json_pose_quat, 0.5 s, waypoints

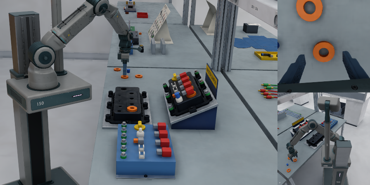R -35 562 42, 0 -1 -100, 83 -56 0, 68. Base. Camera 1840 -727 780, -75 56 -36, 59 81 3
{"arm": {"position": [-0.035, 0.562, 0.042], "rotation": [0.003, 0.884, 0.467, -0.002], "gripper": 0.068}, "base": [0.000, 0.000, 0.000]}

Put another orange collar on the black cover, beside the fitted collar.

{"arm": {"position": [-0.034, 0.562, 0.013], "rotation": [0.001, 0.884, 0.467, -0.002]}}
